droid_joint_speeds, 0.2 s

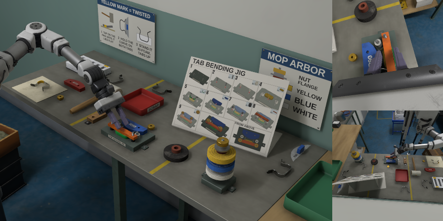R joints -27 101 99 122 89 32 -6, 578 -383 874, -2 -71 -71, -100 2 1, 30. Torso joints 568. Base. Camera -415 -1463 1816, 65 56 -52, 66 -75 2

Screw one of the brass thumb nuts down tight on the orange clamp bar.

[-0.32, 0.27, -0.17, 0.22, -0.22, 0.26, -0.11, 0.54, 0.000, 0.000, 0.000, 0.00]
